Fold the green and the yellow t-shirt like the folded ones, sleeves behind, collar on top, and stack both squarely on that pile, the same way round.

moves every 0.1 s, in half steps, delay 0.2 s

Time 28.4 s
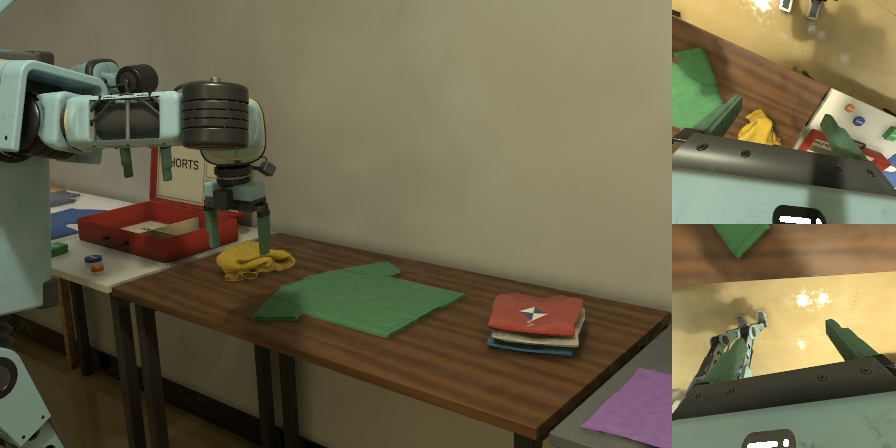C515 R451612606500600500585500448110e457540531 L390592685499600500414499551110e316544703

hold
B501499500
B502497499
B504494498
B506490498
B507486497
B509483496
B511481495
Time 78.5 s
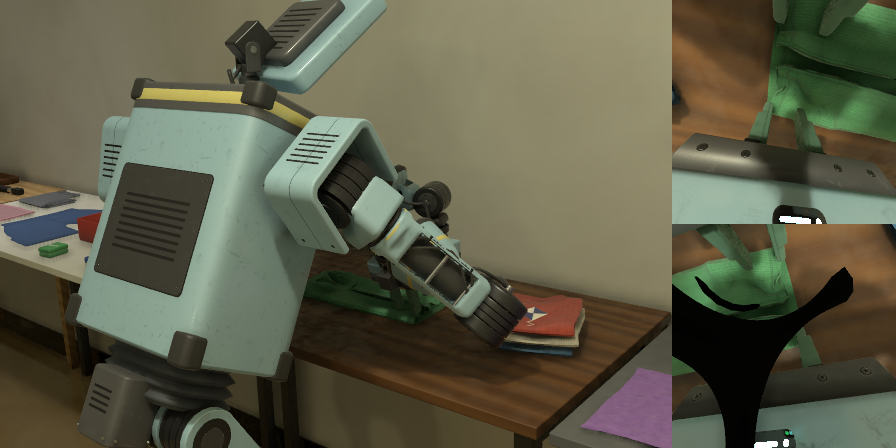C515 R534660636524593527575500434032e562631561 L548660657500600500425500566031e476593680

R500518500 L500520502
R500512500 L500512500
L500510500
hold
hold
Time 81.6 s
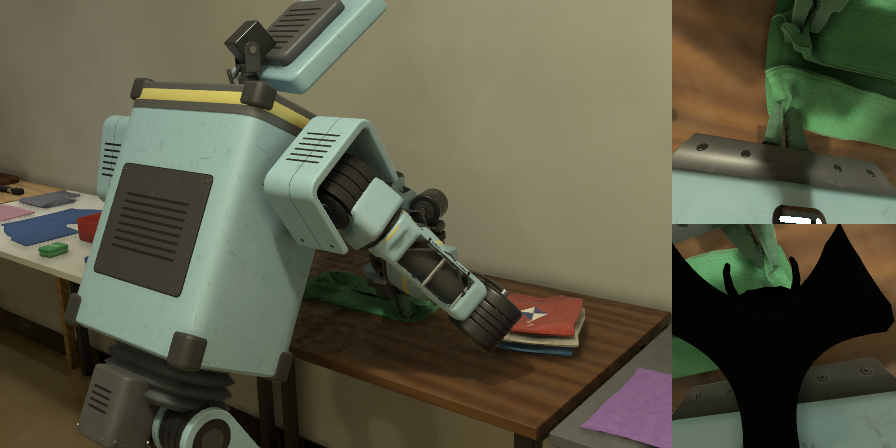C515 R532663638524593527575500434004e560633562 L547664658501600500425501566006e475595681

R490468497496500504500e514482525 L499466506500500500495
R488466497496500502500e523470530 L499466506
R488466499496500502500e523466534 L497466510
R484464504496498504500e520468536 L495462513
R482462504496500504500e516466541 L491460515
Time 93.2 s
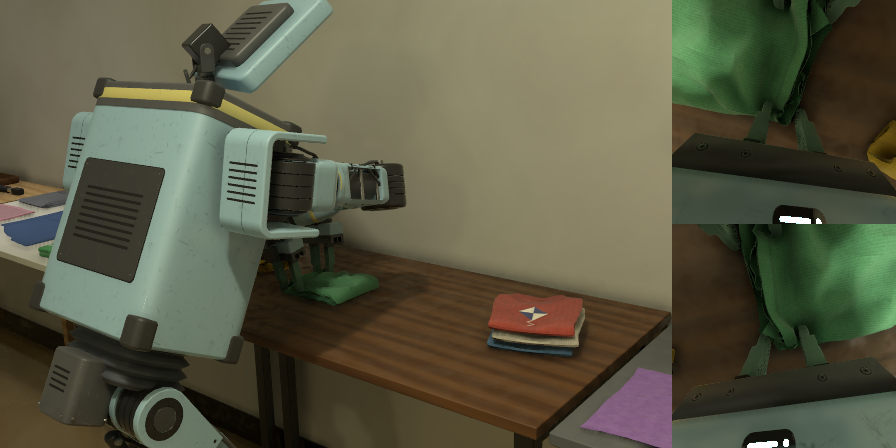C515 R469663688520598503574487434039e521594645 L486663711503598481425515564032e410599735

R509506493498502496490 L504504496500500498492
R507506493498500496490 L506504495498500498500
R506506495498500498490 L506506497498498498492
R508506495498500498500 L506506495
R508508495498500498492 L506506497498500498493
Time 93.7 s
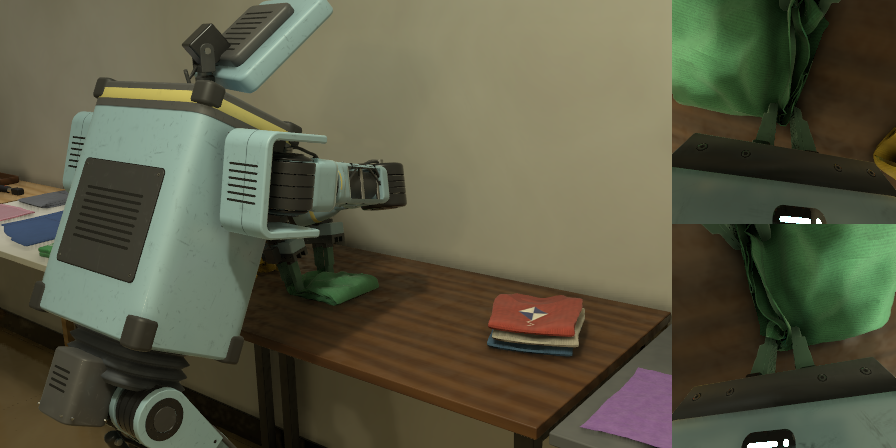C515 R471663686523597501573483434016e521593645 L487663710505598479425517564014e410600735

R507508493498500498500 L506506495498500498493
R507508493498500498494 L506508495498500498495
R509510493496500498495 L506508495498500498495
R509510493496500498495 L506508495
R507510493498500498495
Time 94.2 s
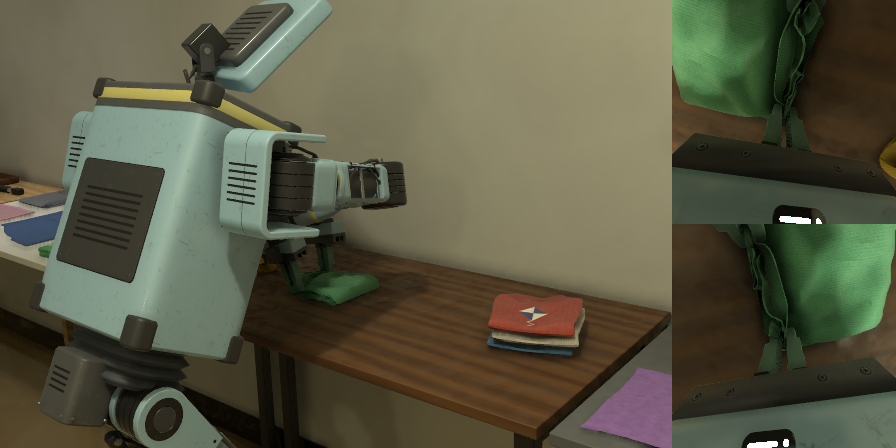C515 R472662685525597500573481434009e522593645 L488663709507597478426520564007e410600735

R506510495
hold
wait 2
R504496498500500504500 L502494500502500504500
R506480495503500508500 L502480498505500506500
R506472495505500508500 L504470496507500507500
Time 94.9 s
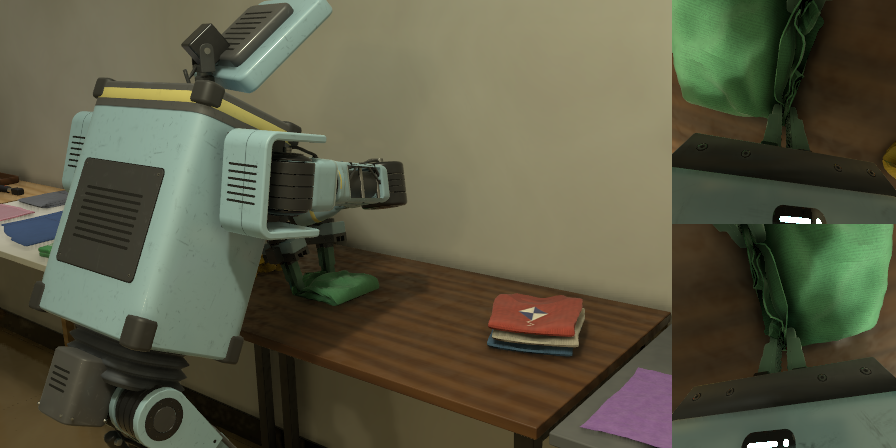C515 R473662685526597499573480434009e522593645 L489663708508597477426521564007e410600734

R504468496507500507500 L506466495507500507500
R502464498507500507500 L506464495507500507500
R504464498505500506500 L506464495507502507500
R506464495505498506500e519476488 L507464493507502507500
R507464493505498506500 L509464491505500506500
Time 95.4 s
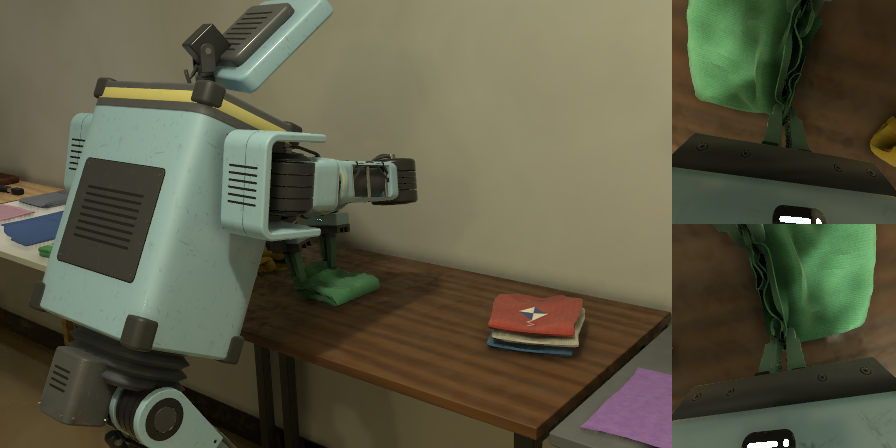C515 R474655684520598504574488434008e528590642 L490655707502598483425513565007e415595734

R511464491505500506500 L513464489505500506500
R513466487503500506500 L515464487505500506500
R517464484505500506500 L519462484505500506500
R520462482505500506500 L522462480505500506500
R522462482505500506500 L524464478505502506500
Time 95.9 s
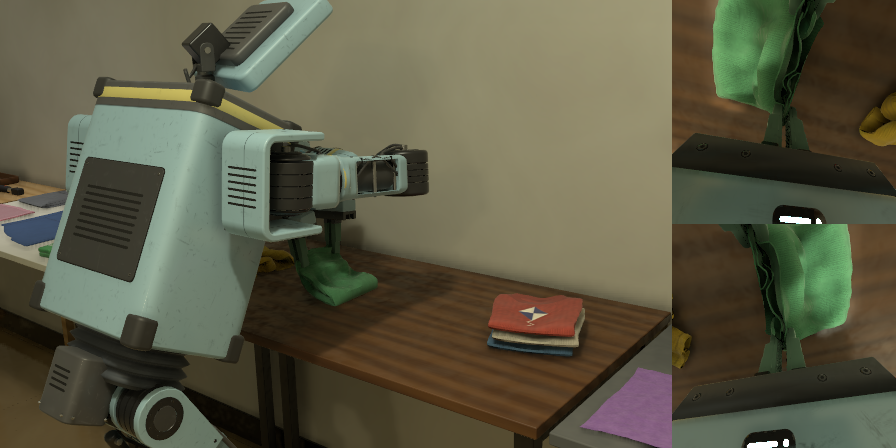C515 R476645682515599508575494434008e533585637 L493645705496599487425505565007e421589732

R522466482 L522466480504502504500
R513480487502500502500 L513478489502500502500
R504494496
hold
hold
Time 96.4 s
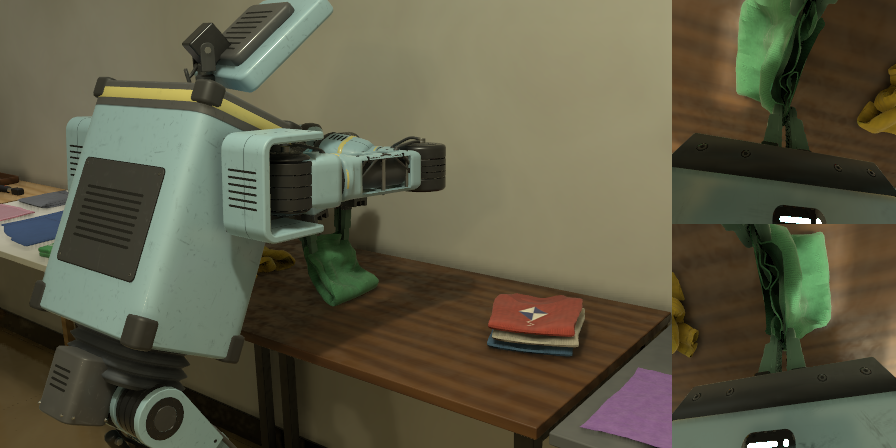C515 R482636677511599512575500434008e541581630 L499636700492599491425500566007e429583728

R500500500
hold
hold
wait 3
R500496500 L504496498
R506478495 L513474489
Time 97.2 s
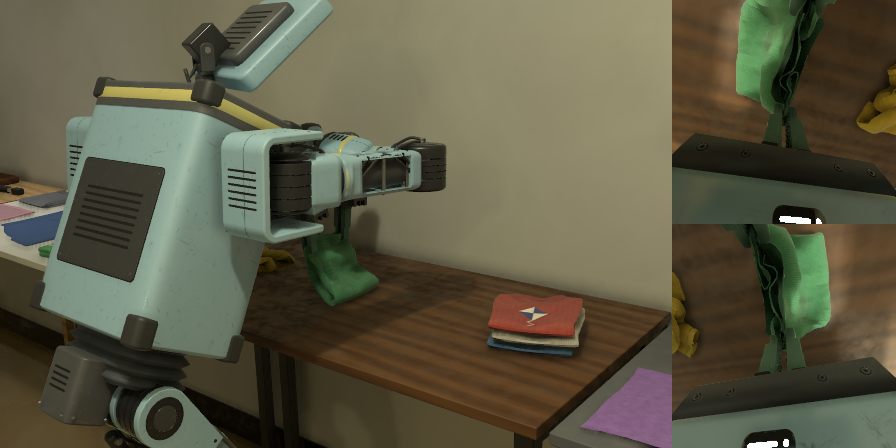C515 R482636677511599512575500434008e541581630 L498636700492599491425500566007e429584728

R513460489e513472487 L522452480
R515452485e515466485 L524442478
R517454484 L522446480
R515458487 L517450484
R517460486498498500500 L511456489500498502500
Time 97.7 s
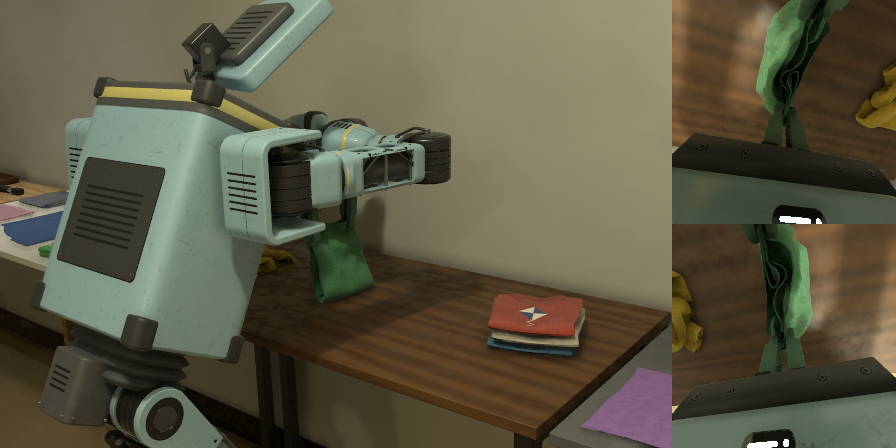C515 R484628675511599512575500434008e543576628 L503626696492599491425500566007e434579725

R517462484498488500500 L507460493500490502500
R519466484500480502500 L503462494500480500500
R520468482500476500500 L499464494500476500500
R520468482500474500500 L500468496500474500500
R518470482500474500500 L500470496500474500500
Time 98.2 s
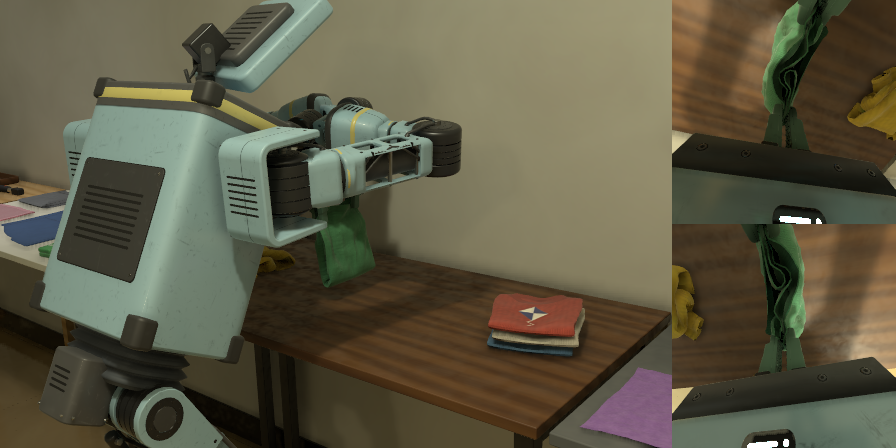C515 R489617671509599513581500442008e547571622 L505615693493599490418500558007e437573722

R520472482500474500500 L497472494500474500500
R520476482498474500500 L495478494500476500500
R521480484498474500500 L493480495500474500500
R519484484500472500500 L491484493500470500500e489484507
R516486482500468500500 L489486491500468500500
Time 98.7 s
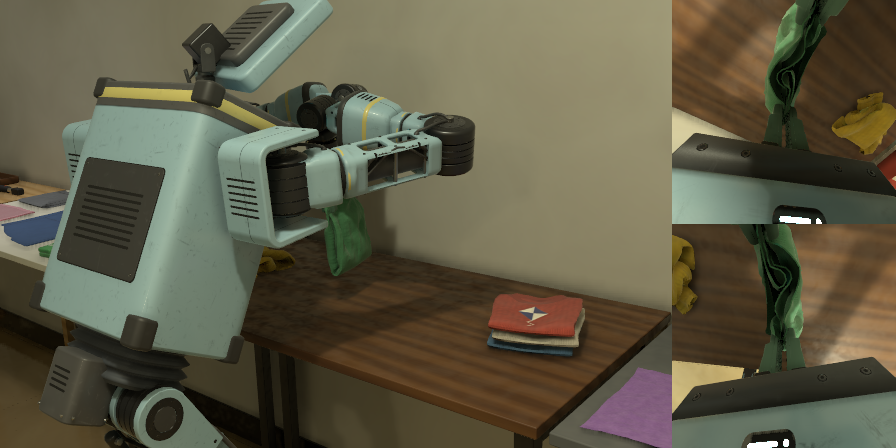C515 R494610666505599515593500464008e552568613 L505608692496599489407500537007e436569723

R516488482500466500500 L485488489500466502500
R516490482500466500500 L483490488500466500500
R517492484498466500500 L481490488500466500500
R515494485498464500500 L479492486498464500500
R515494487500464500500e507500473 L480494484498466500500
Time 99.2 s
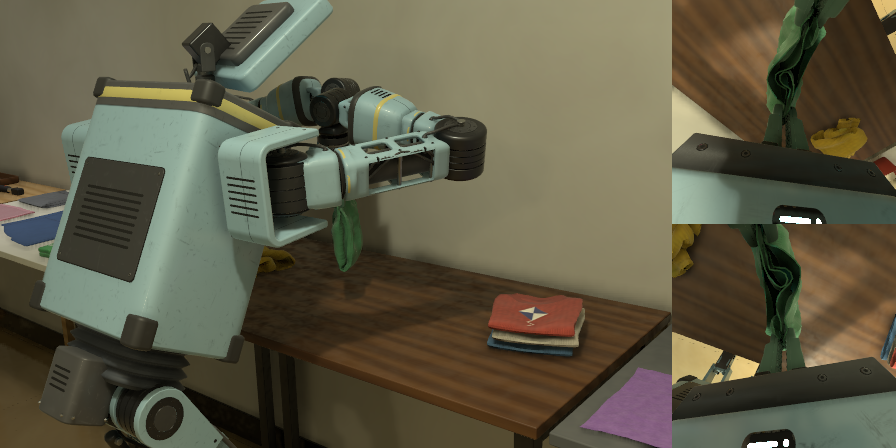C515 R499606661501599516600500493008e555568605 L501604689499599489400500507007e433566725

R513496487500466500500 L480498484500466500500
R513498489500466500500 L480498482500466502500
R513500491500466500500 L482498482500466502500
R513500493500466500500 L482500482500464500500
R513500493500464500500 L480502482498464500500
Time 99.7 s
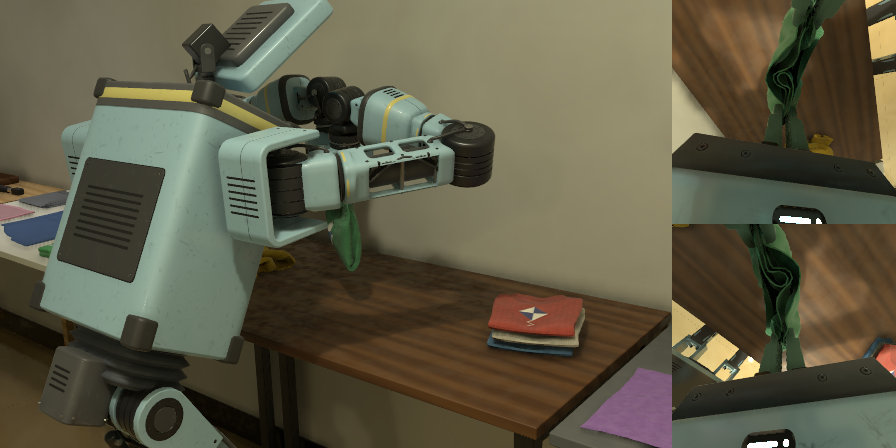C515 R503605658496599515597500526007e558570597 L495603685503599489403500475007e429565728

R514500495500464500500 L480500480498466500500
R512500497500466498500 L482500480500466500500
R510500497500466498500 L482500480500464500500
R510500499500466500500 L482500480500464500500
R508500501500466500500 L482500482500466500500
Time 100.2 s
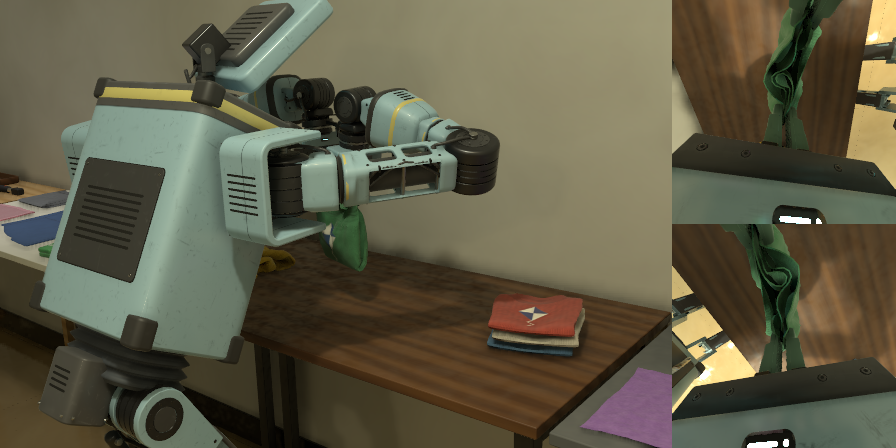C515 R506605656492599513583500556007e559572593 L490603679507599490417500445007e427564730

R506500503500466500500 L484500481500468502500
R504500504500466500500e500498500 L486500479498466502500
R504500504500468500500 L486500477498466500500
R505498506500468500500 L486500479500468500500
R505500506500466500500 L488502479500468500500e503482494
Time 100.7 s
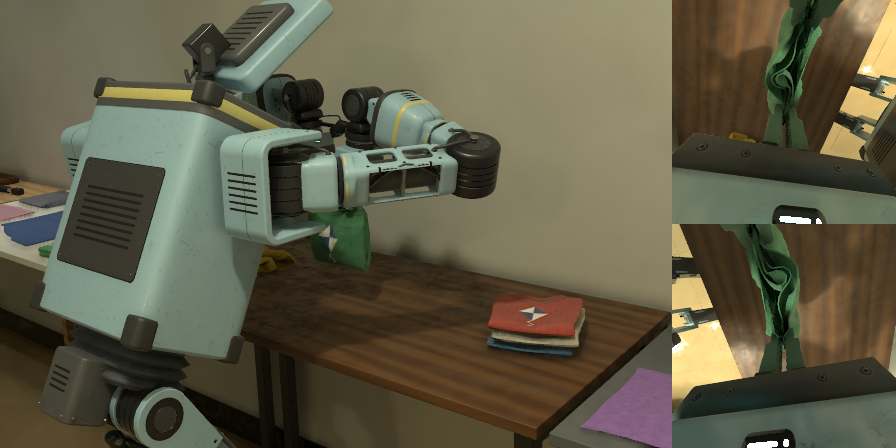C515 R508605657488599510562500579007e559574593 L486603674509599492439500421007e426561730

R507500505500466500500 L490500477500466500500
R507500505500470500500 L490500479500468500500
R502500504500482500500 L493500487500480500500
R500500502
R500500500500498500500
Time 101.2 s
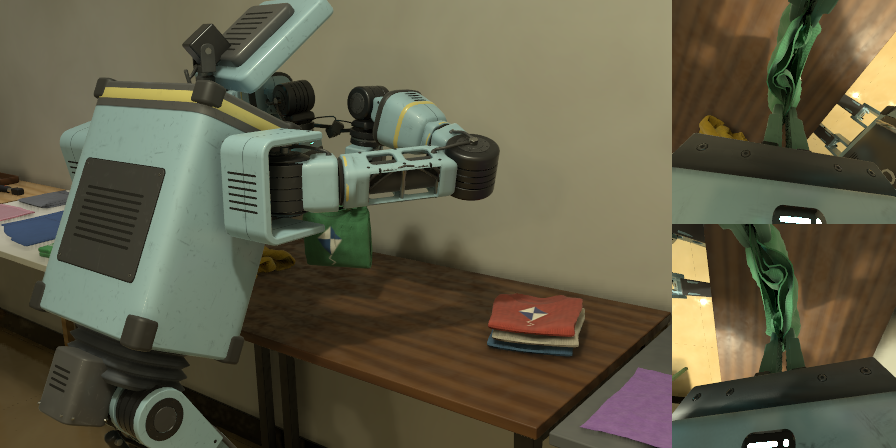C515 R510605658485599506536500593007e559575594 L483603668511599496464500407006e427557728

hold
hold
hold
B500499500
B500497500
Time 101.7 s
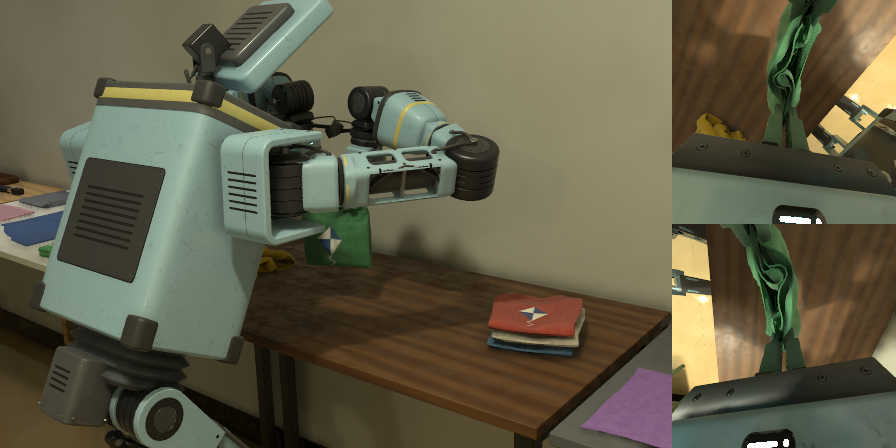C515 R509605658485599506535500594007e558575595 L483603668511599496465500406006e427557728

B500493500
R502500500 B500488500
B500484500
B500480500
B500477500
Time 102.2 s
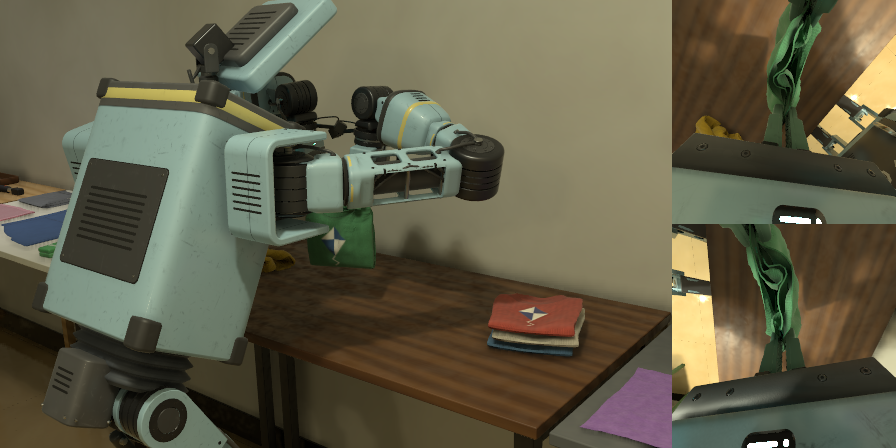C515 R512605656485599506535500594007e561575593 L486603666512599496465500406006e429557726

B500474500
B500471500
B500469500
B500466500
B500465500
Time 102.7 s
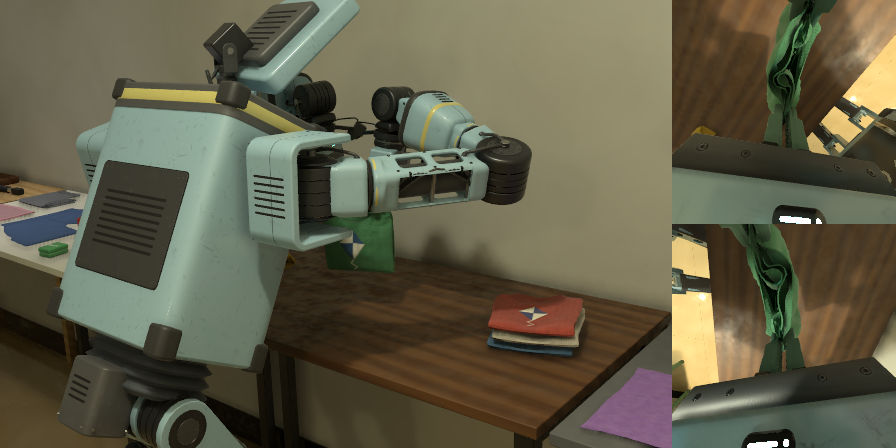C515 R523605647485599506535500594007e570575584 L496603657511599496465500406006e439557717

B500463500
B500462500
B500461500
B500462500
B500463500
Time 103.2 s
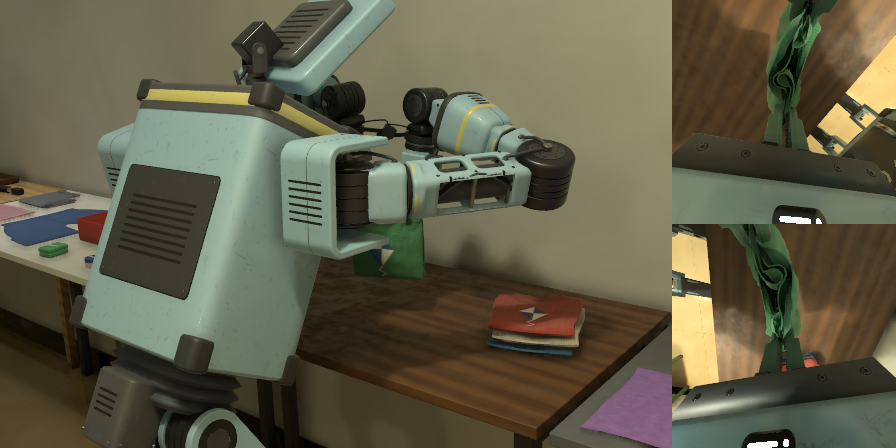C515 R538605633485599506535500594007e585575571 L511603643511599496465500406006e453557705

B500464500
B500465500
B500466500
B500468500
B500472500
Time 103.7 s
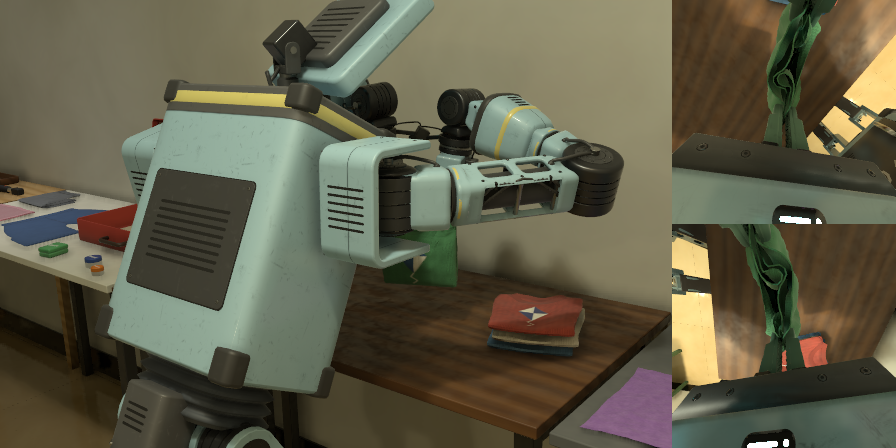C515 R553605620485599506535500594007e600575558 L526603630511599496465500406006e469557691

B500475500
L498500502 B500478500
B500482500
B500485500
B500489500
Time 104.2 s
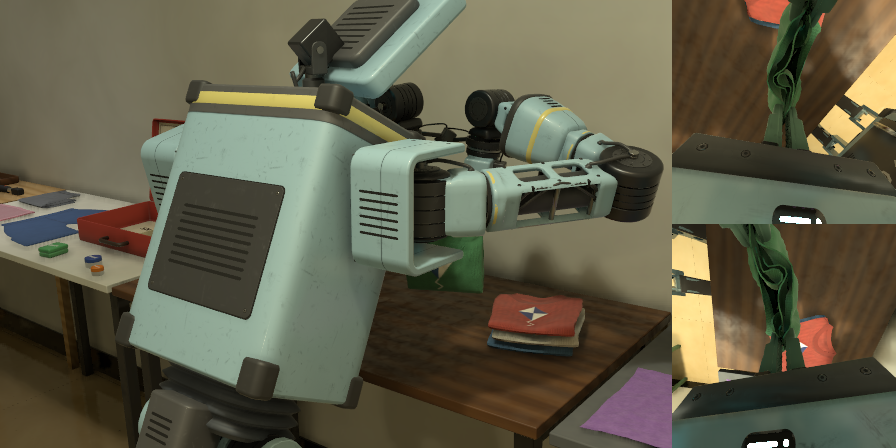C515 R563605611485599506535500594007e612575548 L537603621511599496465500406006e480557681

B500493500
hold
hold
B500499500
B500498500
